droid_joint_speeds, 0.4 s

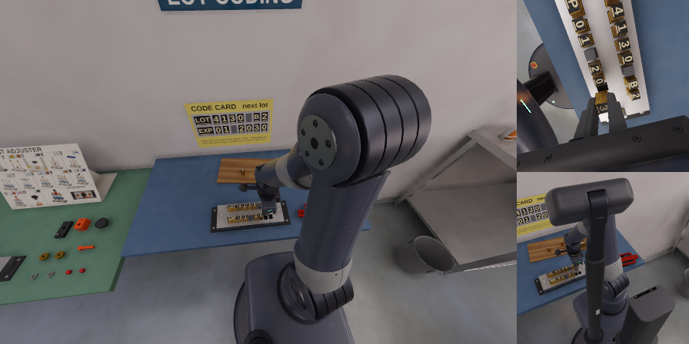R joints -17 20 122 -1 38 -73, 329 79 92, 0 -1 -100, 100 0 0, 15. Torso joints 542. Base. Head -6 50. Camera 17 145 713, 63 -7 -77, -11 -99 0

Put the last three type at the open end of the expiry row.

[-0.01, 0.24, 0.06, -0.02, -0.33, 0.04, 1.00, 0.000, 0.000, 0.000, 0.000, 0.00, 0.00]
